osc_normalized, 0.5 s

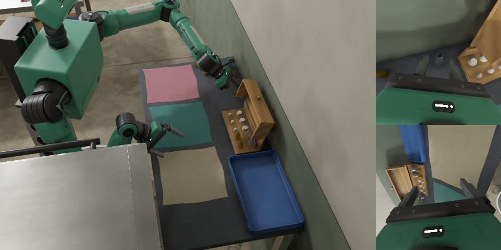R 528 -195 992, 68 24 -69, -60 -36 -71, 110. L 757 238 912, 74 -5 -67, -9 -100 -2, 49. Base. Camera 750 -1061 2126, -12 65 -75, 99 17 0

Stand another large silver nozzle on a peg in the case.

[0.000, 0.000, 0.000, 0.000, 0.000, 0.000, -1.00, 0.084, 0.001, -0.182, 0.000, 0.000, 0.000, 0.10, 0.000, 0.000, 0.000]
